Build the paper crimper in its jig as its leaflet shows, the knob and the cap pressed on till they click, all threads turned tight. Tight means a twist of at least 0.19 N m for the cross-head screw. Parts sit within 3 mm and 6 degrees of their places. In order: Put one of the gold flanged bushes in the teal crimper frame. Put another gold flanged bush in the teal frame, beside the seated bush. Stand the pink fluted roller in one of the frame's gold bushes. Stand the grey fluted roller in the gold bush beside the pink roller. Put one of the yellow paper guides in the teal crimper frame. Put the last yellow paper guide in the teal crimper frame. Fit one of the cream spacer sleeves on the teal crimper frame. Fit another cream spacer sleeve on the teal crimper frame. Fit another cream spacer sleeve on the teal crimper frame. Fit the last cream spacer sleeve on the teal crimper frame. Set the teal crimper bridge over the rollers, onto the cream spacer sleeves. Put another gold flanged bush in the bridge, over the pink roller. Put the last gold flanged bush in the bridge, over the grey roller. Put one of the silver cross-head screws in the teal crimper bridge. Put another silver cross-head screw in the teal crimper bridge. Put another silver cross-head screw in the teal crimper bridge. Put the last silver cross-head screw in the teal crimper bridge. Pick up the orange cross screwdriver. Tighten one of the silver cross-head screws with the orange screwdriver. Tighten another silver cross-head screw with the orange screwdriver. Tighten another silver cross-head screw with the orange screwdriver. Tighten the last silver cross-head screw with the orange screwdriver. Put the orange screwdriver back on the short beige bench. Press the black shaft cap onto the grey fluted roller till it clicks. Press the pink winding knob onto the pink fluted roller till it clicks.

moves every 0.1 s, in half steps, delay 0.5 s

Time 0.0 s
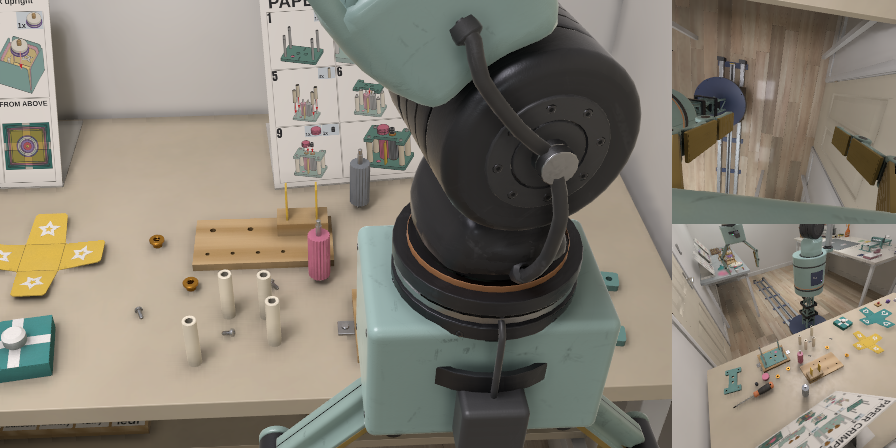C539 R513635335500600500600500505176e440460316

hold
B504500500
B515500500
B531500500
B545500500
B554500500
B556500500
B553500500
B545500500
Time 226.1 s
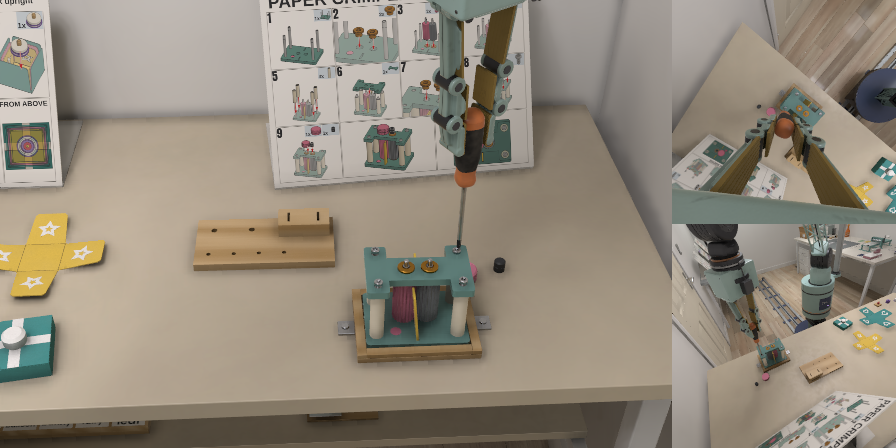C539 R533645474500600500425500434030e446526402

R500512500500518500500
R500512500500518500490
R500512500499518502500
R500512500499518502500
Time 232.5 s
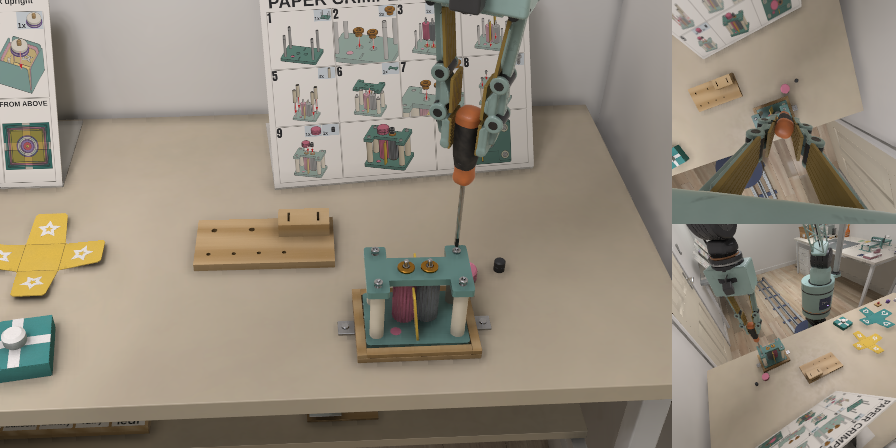C539 R533645473500600500596500472029e446525401

R500508500499518502500
R500508500500518500500
R500508500500518500500
R500508500500518500500
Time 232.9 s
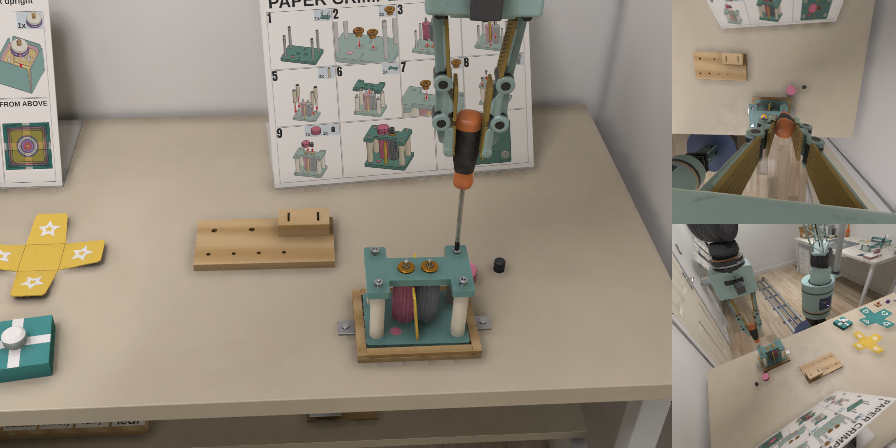C539 R533646473501600500600499493029e446525401

R499508502499518502500
R499508502500516500500
R500508500500516500500
R500508500500518500500
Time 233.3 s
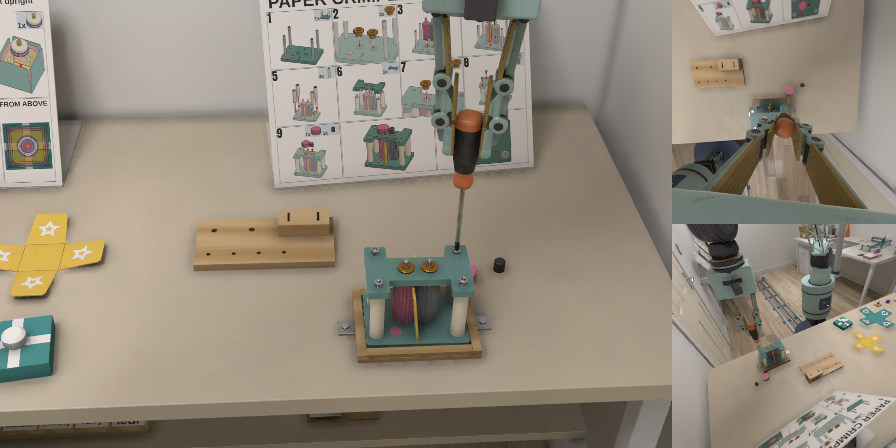C539 R533646473501600500598499481029e446525401

R500508500499518502500
R500508500500518500500
R500508500500518500500
R500508500499518502500
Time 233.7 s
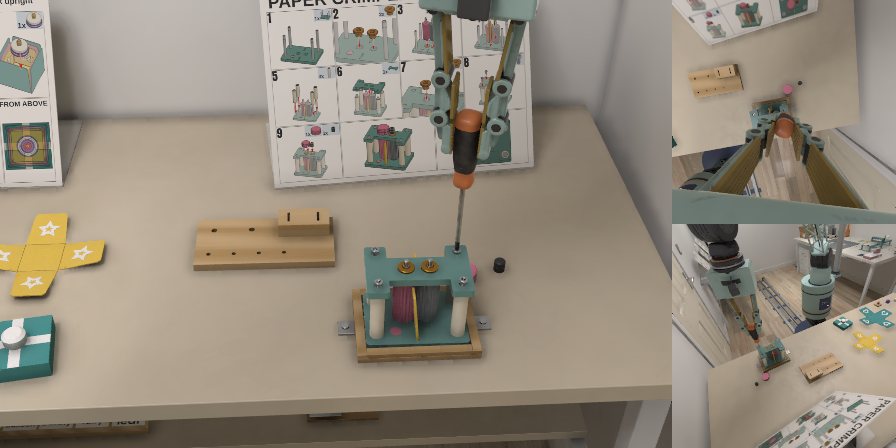C539 R532646473501600500596499470029e445525401

R500508500499518502500
R500508500500512500500
R498508499500506500500
hold
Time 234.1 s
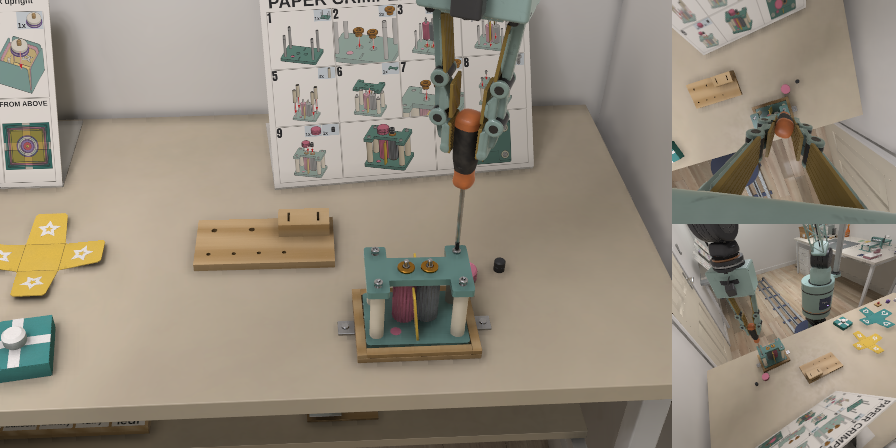C539 R533646473501600500591499459029e446525401

hold
R500506500499488502500
R500506500499478502500
R500504500499482502500
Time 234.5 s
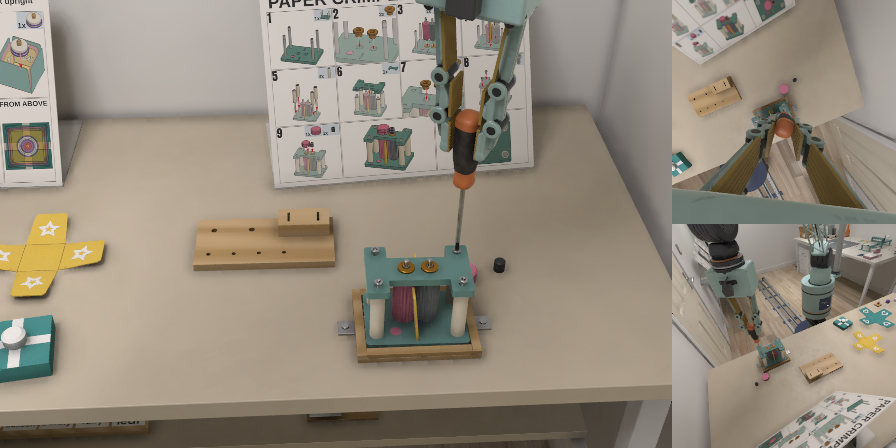C539 R533646473501600500588499452029e446525401

R499502502
R499496502
R500488500
R498480499
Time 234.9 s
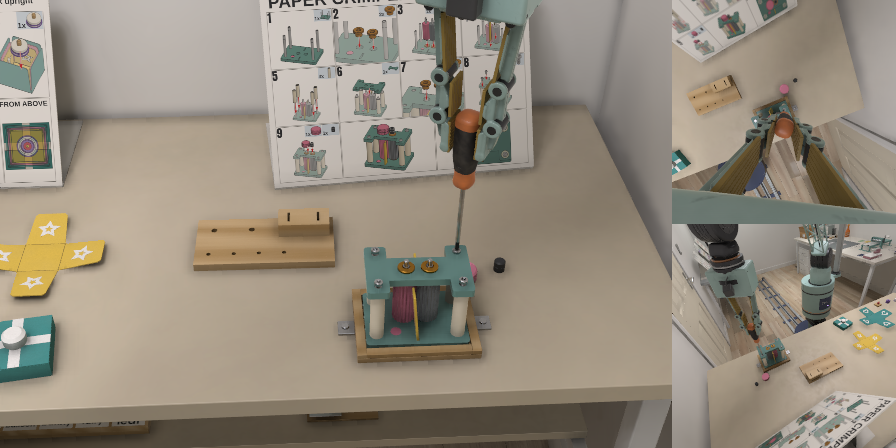C539 R533646473500600500591500459029e446525401

R499478497500494500500
R500480493500468500500
R501484487500442500500
R502492485500426500500
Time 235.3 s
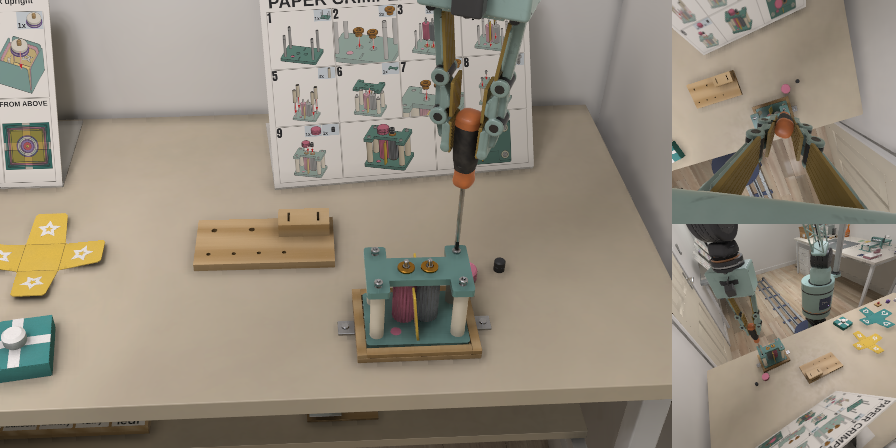C539 R533645473500600499592500462029e446526401

R501498482500422500500
R501500482500420500500
R501498482500420500500
R500498484500422500500
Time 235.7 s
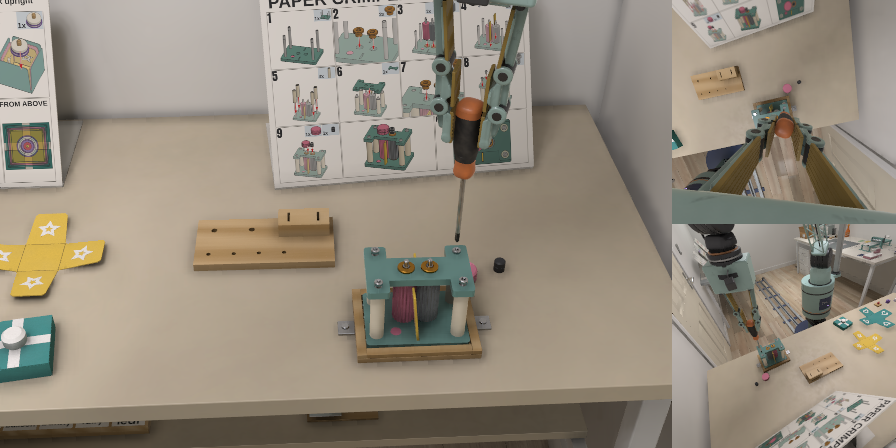C539 R533641472500600500598500482029e445524400

R500500484499422502500
R501500482499420502500
R503500483500420500500
R501500482500420500500
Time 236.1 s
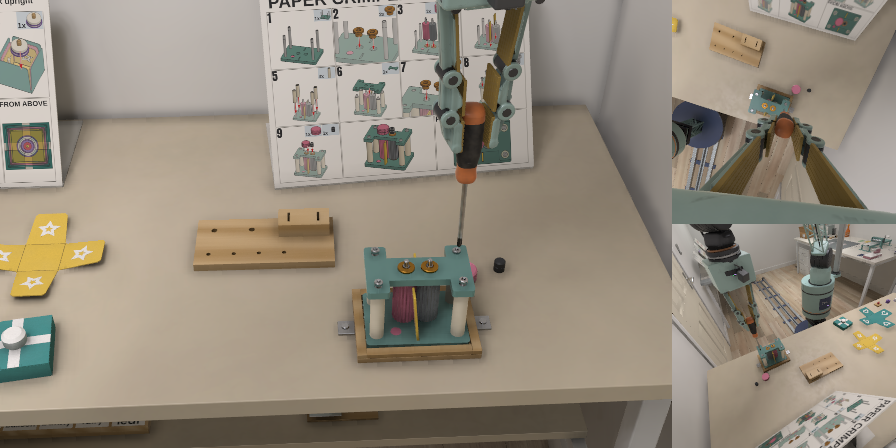C539 R533641468500600500592500538029e444522397

R501498482500420500500
R501498482498420499500
R501498482500422500500
R501502482500422500500
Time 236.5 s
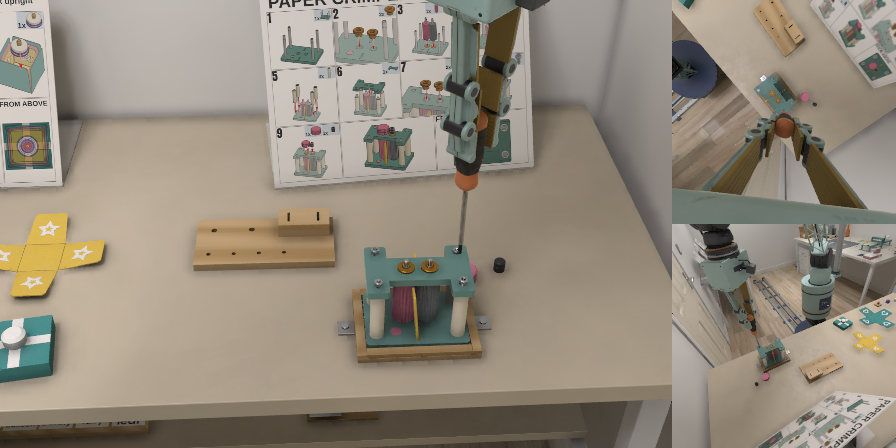C539 R533641465500600500557500582029e444521396

R501504482500426500500
R500508488500446500500
R501510494498470499500
R501510498
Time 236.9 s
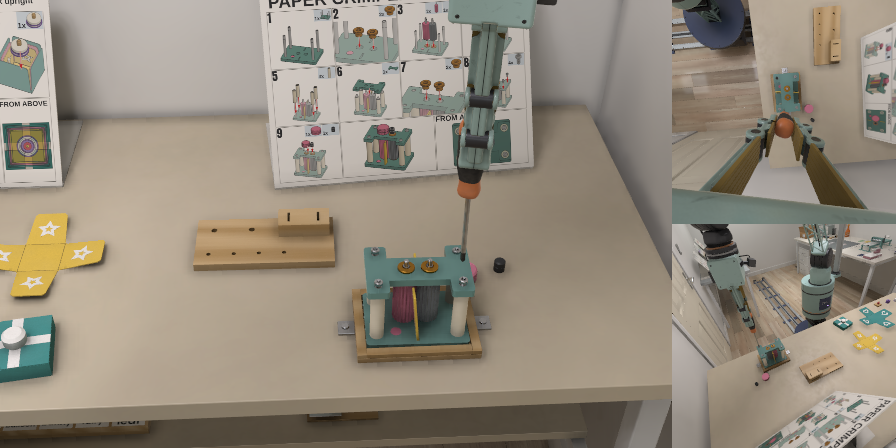C539 R533641461500600500503500600029e443520393

R500504500499496502500
hold
hold
R498506499
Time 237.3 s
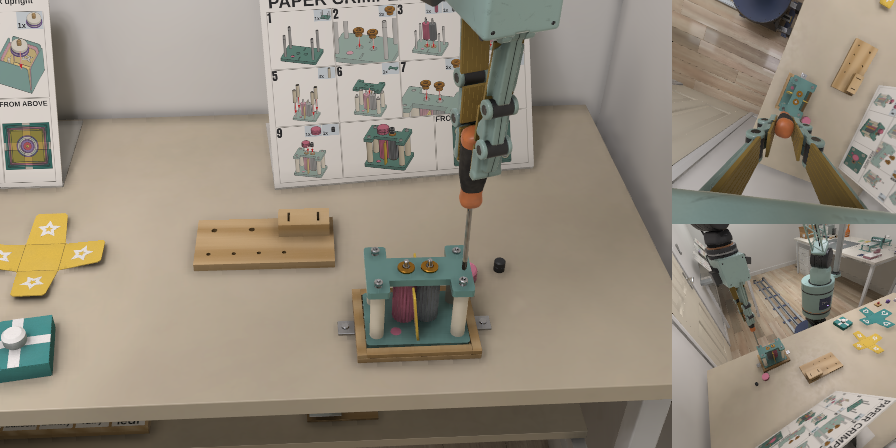C539 R534642458500600500465500594029e443519392

R497510501501500498500
R497514501
R498512499
R500508500
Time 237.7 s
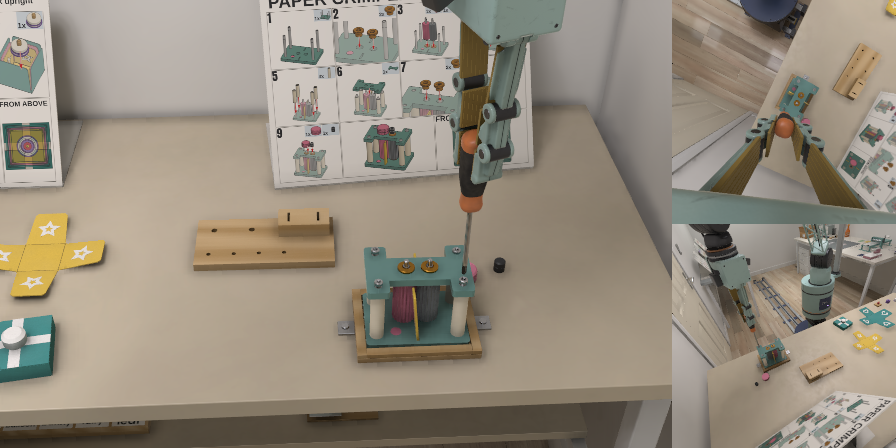C539 R534643458500600500463500593029e444520392

hold
hold
hold
R501506498502534501500
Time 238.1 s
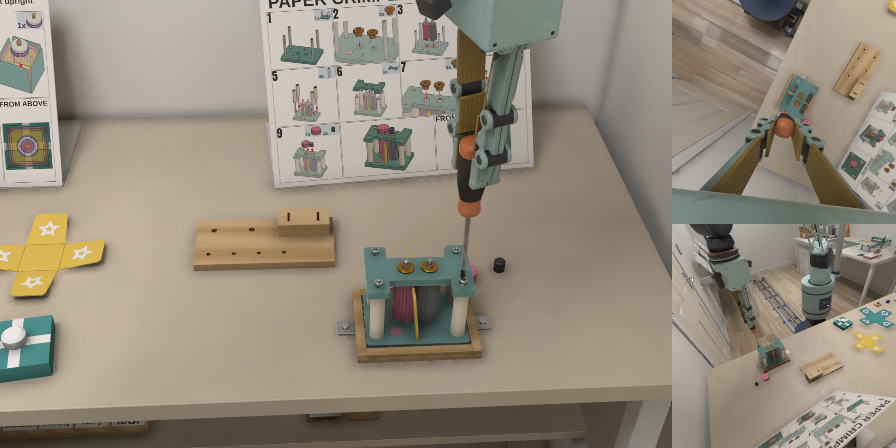C539 R533645458501600500463501593029e444520392

R502506497502568501500
R502506497502586501500
R501506498500586500500
R500506500499586502500
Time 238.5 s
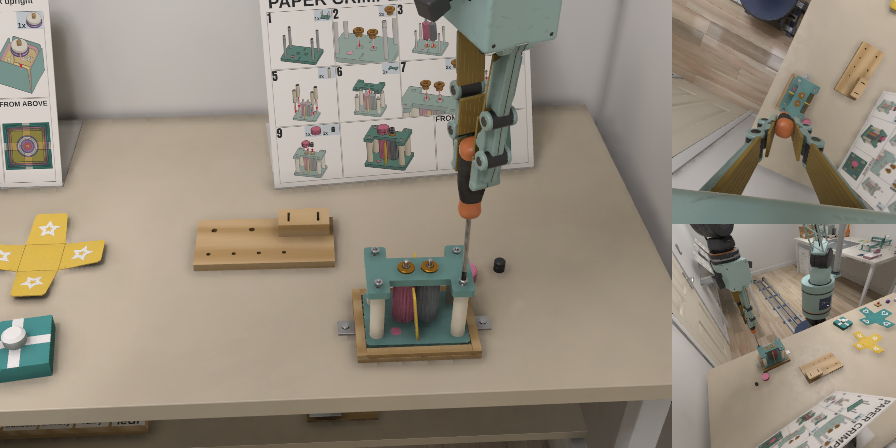C539 R533645458501600499463501593029e444520393

R500506500499586502500
R499506497500586500500
R498506499500586500500
R498506499500588500500
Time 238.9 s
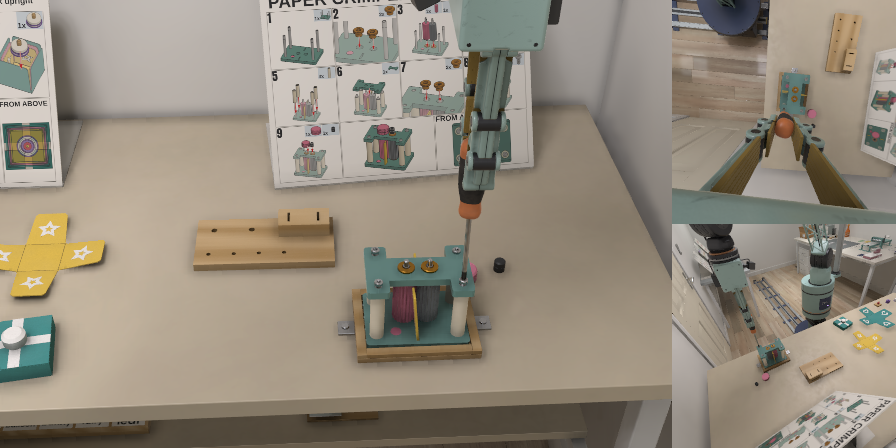C539 R534645458500600500515500599029e444520392

R500506500499588502500
R498504499499586502500
R498504499500586500500
R498504499499586502500
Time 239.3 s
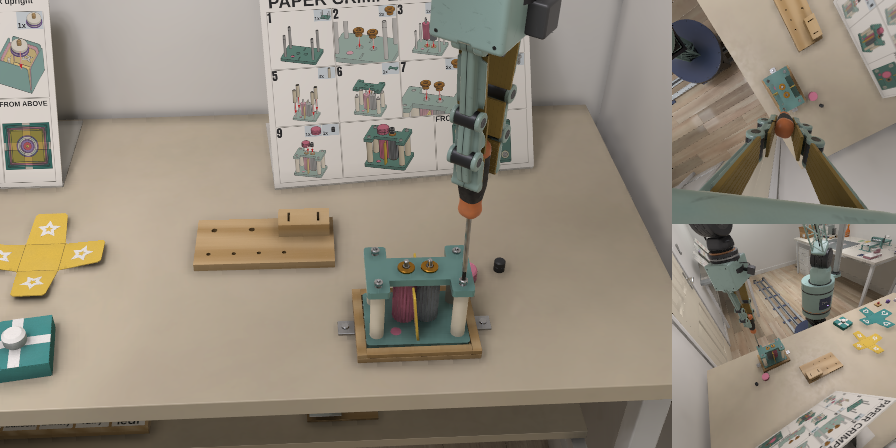C539 R533645457501600500569499572029e444519392

R497504501499586502500
R499504502499586502500
R497504501499586502500
R497504501501586503500
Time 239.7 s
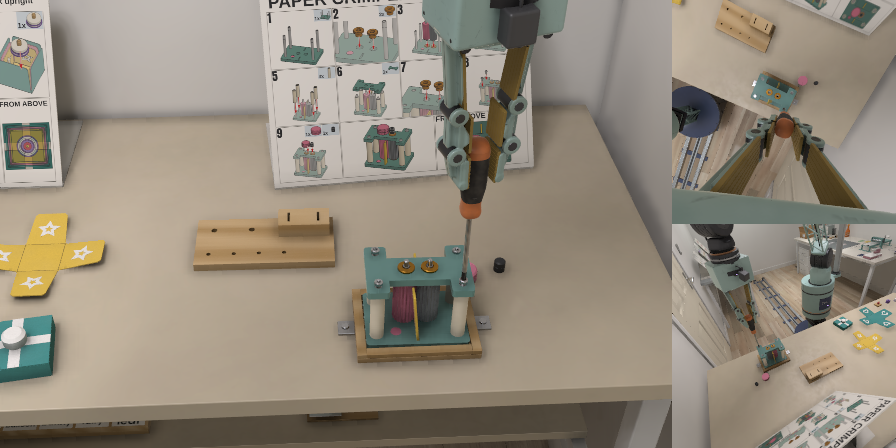C539 R533645458501600500598499519029e443519392

R498504499501586503500
R497506501501586503500
R499506502499586502500
R499506502499586502500
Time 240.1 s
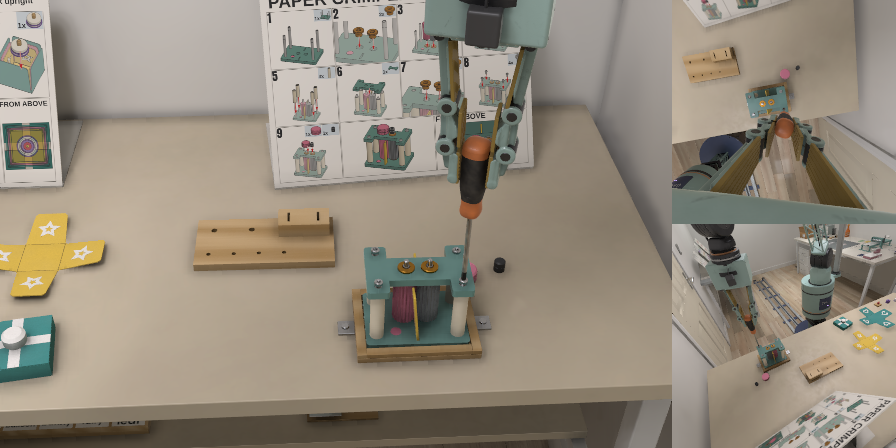C539 R533645458501600500591499459029e443519392

R499506502501586503500
R499506502502586501500
R501506503502586501500
R501506503502586501500
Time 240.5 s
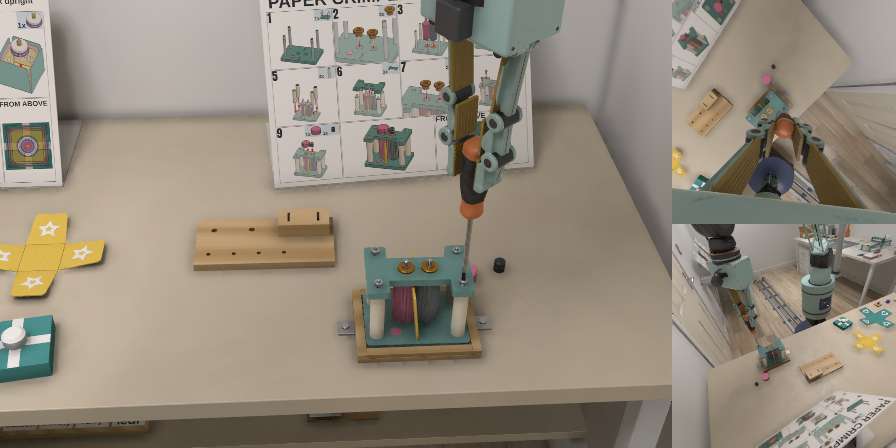C539 R533645458501600500551499414029e443519392

R502506501501586503500
R502506501502586501500
R502506501502586501500
R502506501502586501500
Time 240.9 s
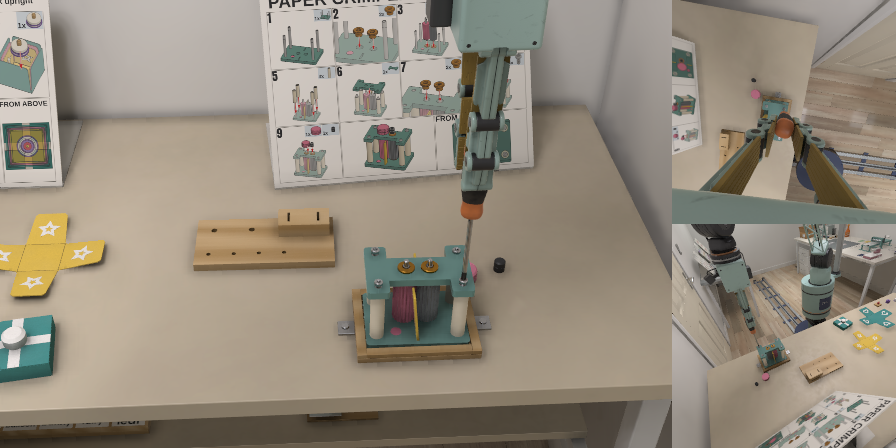C539 R533645458501600499492500400029e443519393

R502506501500586500500
R500506500500586500500
R500506500500586500500
R500506500500586500500
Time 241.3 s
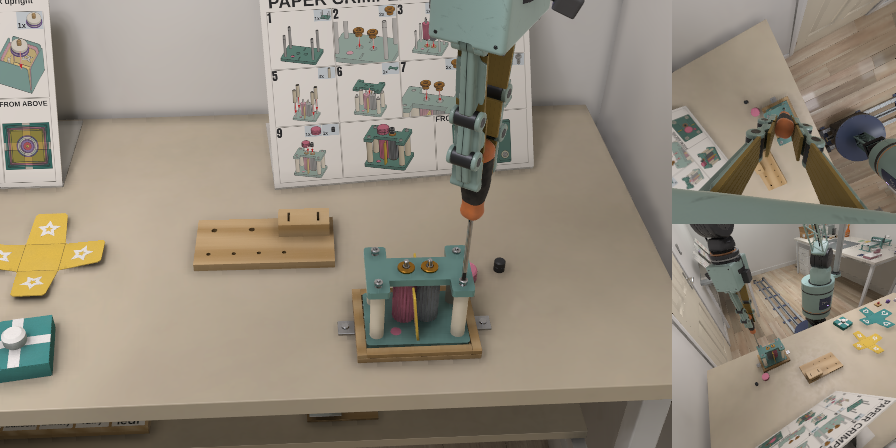C539 R533645458500600500435500424029e444520393

R502506501500586500500
R503506499500586500500
R501506498500586500500
R501506498500586500500
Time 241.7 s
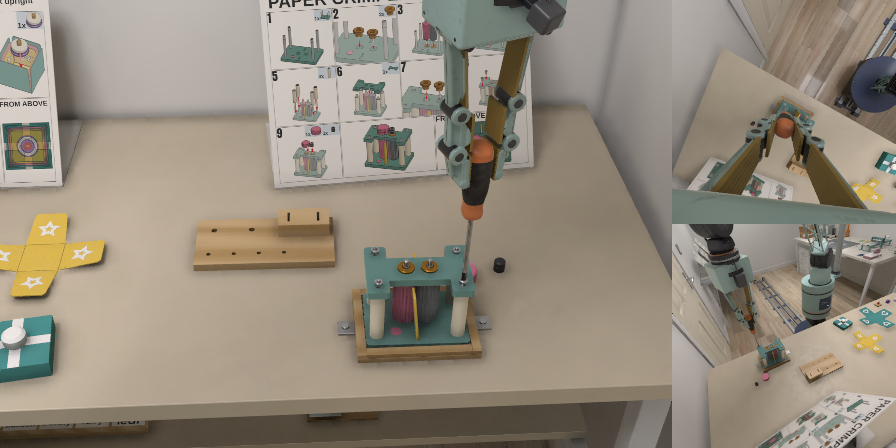C539 R533645458500600500403500475029e444520393

R501506498500576500500
R501506498500546500500
hold
hold
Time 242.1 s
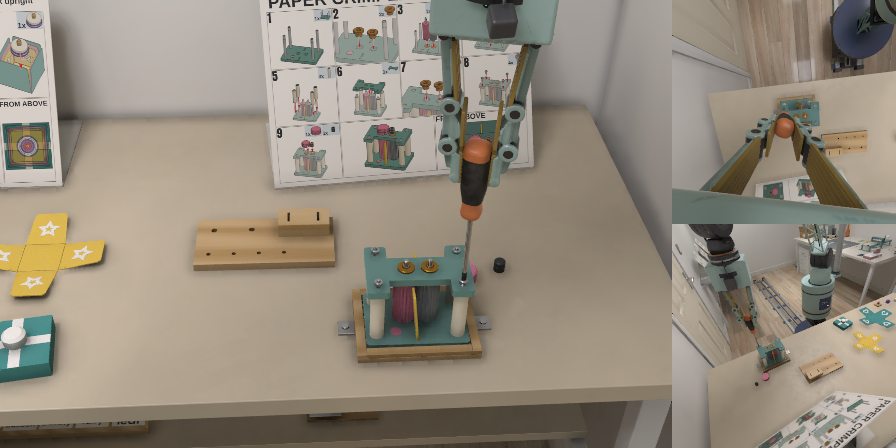C539 R534645458500600500406500535029e444520393

R500500500
R500494500500494500500
R500494500500464500500
R499494502500434500500
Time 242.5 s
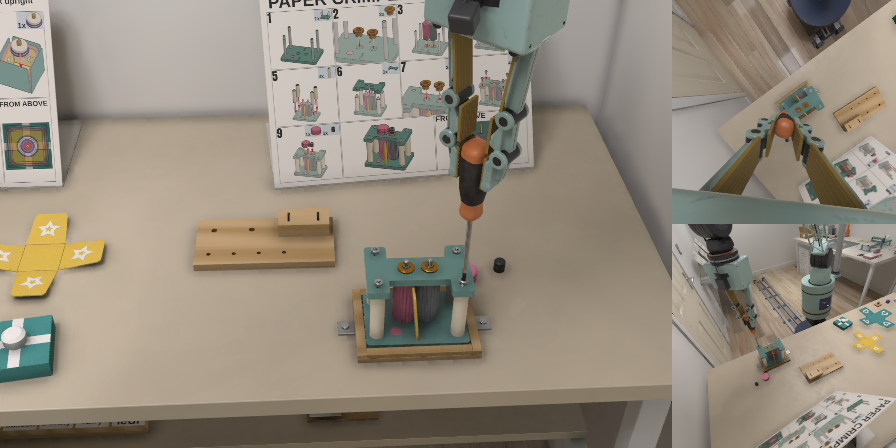C539 R534645458500600500425500566029e444520393

R499498502500418500500
R499500502500416500500
R499500502500414500500
R499500502500414500500
R497498501500416500500
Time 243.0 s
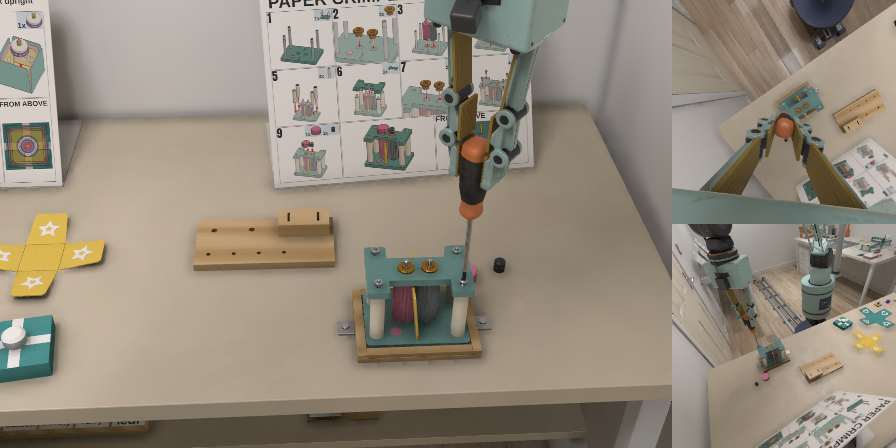C539 R534645458500600500415500552029e444520392

R498500499500416500500
R498500499500416500500
R500500500500416500500
R499498502500416500500
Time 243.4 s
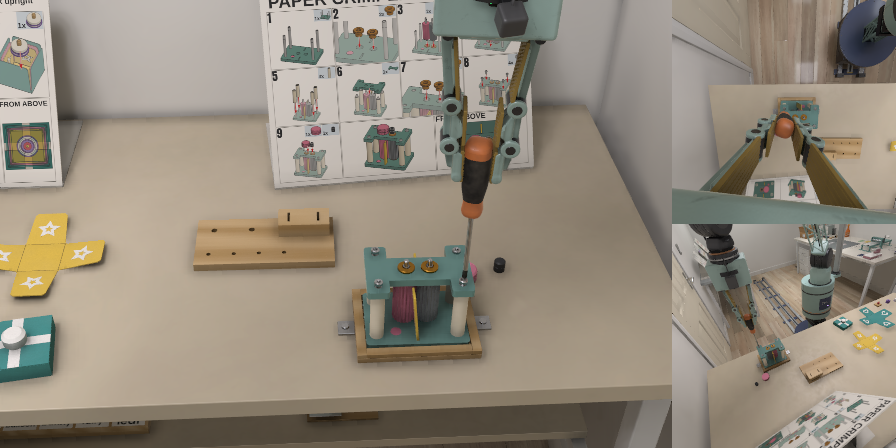C539 R534645459500600500400500494029e444520393

R498500499500414500500
R498500499499414502500
R498500499500414500500
R498500499500416500500
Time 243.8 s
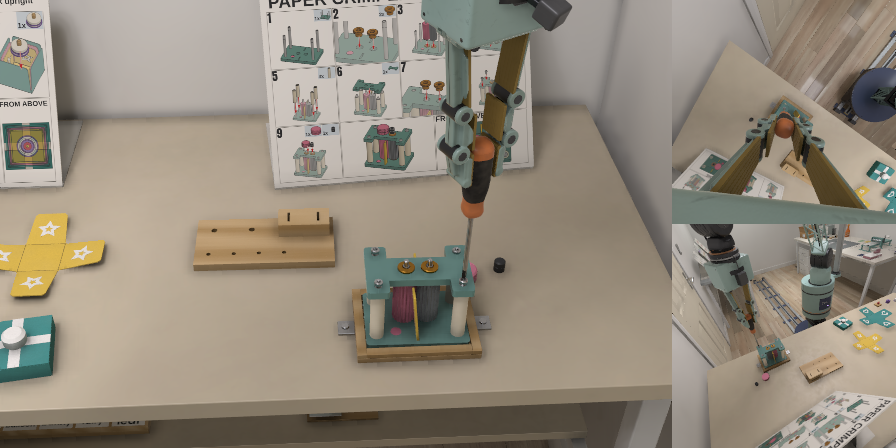C539 R533645458500600500422500438029e444520392

R499500497500416500500
R501500498500416500500
R501500498500414500500
R498498499500414500500
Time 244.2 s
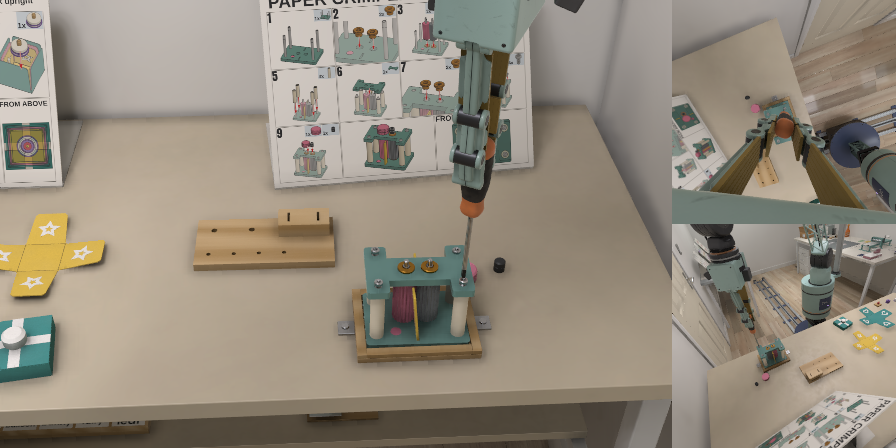C539 R533644458500600500472500404029e444520392

R499500497500416500500
R501500498500416500500
R501500498500414500500
R501500498500414500500
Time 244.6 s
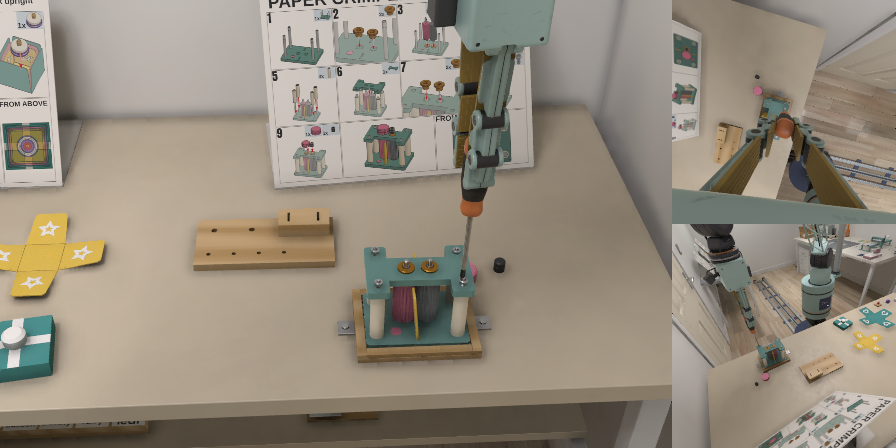C539 R533645458500600500532500405029e444519392

R501500498498414499500
R501500498500416500500
R500500500500416500500
R503500499500414500500
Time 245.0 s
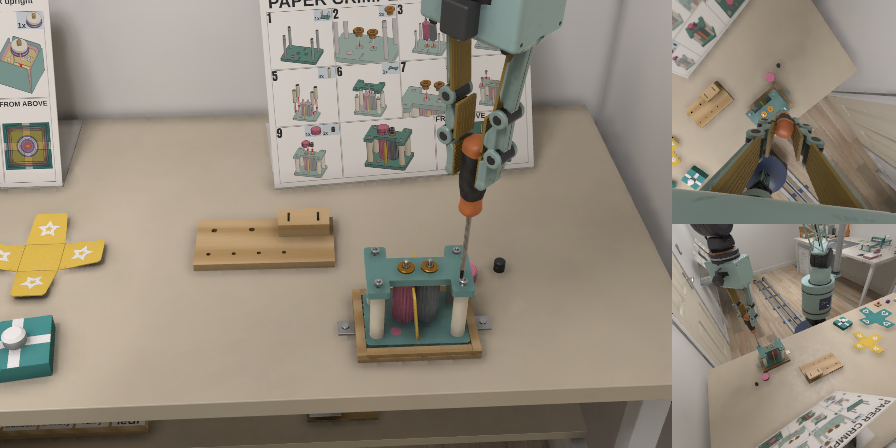C539 R533645458500600500581500441029e444519392

R502500501500414500500
R503500499500416500500
R500502500500422500500
R500508500501438498500
